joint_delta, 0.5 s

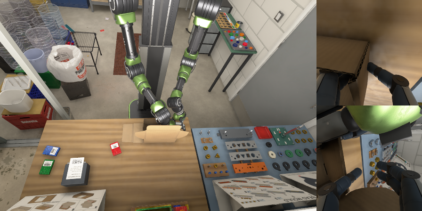R joints -26 13 74 14 -74 -64, 522 127 915, 10 84 -53, -4 54 84, 29, tips 0 -24 146, 12 23 146, -12 23 147. L joints -26 -6 88 -38 -81 -58, 458 115 832, 30 -14 -94, 11 99 -11, 3, tips 0 2 142, 12 -18 144, -12 -18 145. Torso joints 767. Base. Camera 927 -197 1853, -54 17 -82, 13 98 12

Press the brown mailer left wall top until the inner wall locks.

R511498495502504492501t500500500i500500500m500500500 L500499502501501500497t500484492i500516493m500525487 B500500500
